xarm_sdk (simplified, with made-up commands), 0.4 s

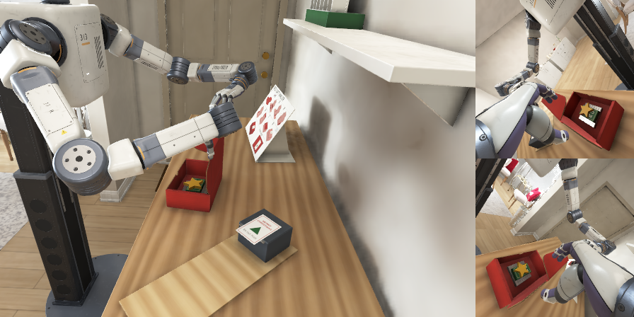R 487 -110 1082, -1 39 -92, -44 83 35, 70, tips 15 5 124, 23 89 125, 6 89 125, -10 40 66, -22 39 60. L 518 144 1083, -11 -38 -92, 62 70 -36, 70, tips 15 -4 125, 23 -89 126, 6 -89 125, -10 -40 66, -22 -39 60. Camera 574 -954 1485, 2 89 -46, 100 1 6
right.set_servo_cartesian([486.9, -110.1, 1082.4, 159.0, 9.2, -155.6])
right.set_gripper_position(616)
right.move_thumb(14.9, 4.5, 124.3)
right.move_index(23.5, 89.0, 125.2)
right.move_middle(6.1, 89.1, 125.0)
right.move_ring(-9.9, 40.3, 66.2)
right.move_little(-21.6, 39.0, 59.6)
left.set_servo_cartesian([518.2, 144.2, 1083.4, -158.7, 9.1, 142.2])
left.set_gripper_position(616)
left.move_thumb(15.1, -4.4, 124.6)
left.move_index(23.4, -89.2, 125.7)
left.move_middle(6.2, -88.9, 125.2)
left.move_ring(-9.7, -40.4, 65.9)
left.move_little(-21.5, -39.1, 59.9)

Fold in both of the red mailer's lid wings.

right.set_servo_cartesian([494.8, -101.8, 1047.6, 158.4, 9.6, -146.7])
right.set_gripper_position(617)
right.move_thumb(14.8, 4.4, 124.2)
right.move_index(23.5, 89.7, 125.1)
right.move_middle(6.0, 89.2, 125.0)
right.move_ring(-9.9, 40.1, 66.7)
right.move_little(-21.0, 39.1, 60.1)
left.set_servo_cartesian([523.6, 134.9, 1048.1, -158.4, 9.6, 133.1])
left.set_gripper_position(617)
left.move_thumb(15.2, -4.1, 124.6)
left.move_index(23.4, -88.7, 125.7)
left.move_middle(6.2, -89.0, 125.3)
left.move_ring(-9.7, -40.5, 65.5)
left.move_little(-21.4, -39.1, 59.5)
